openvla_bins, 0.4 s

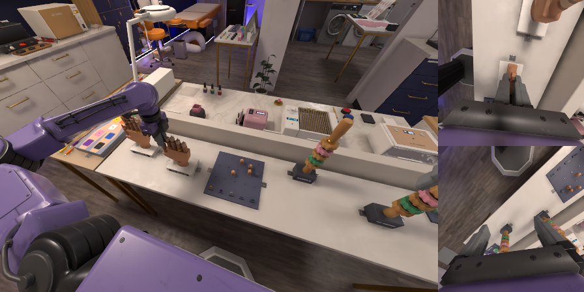R 373 87 220, 0 64 76, -65 -58 49, 94. L -232 -18 618, 0 65 76, 30 -73 62, 12. Base. Camera 619, 0 -65 -76

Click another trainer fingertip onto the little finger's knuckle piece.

128 128 128 128 128 128 255 131 105 99 128 128 128 34 128 128 128
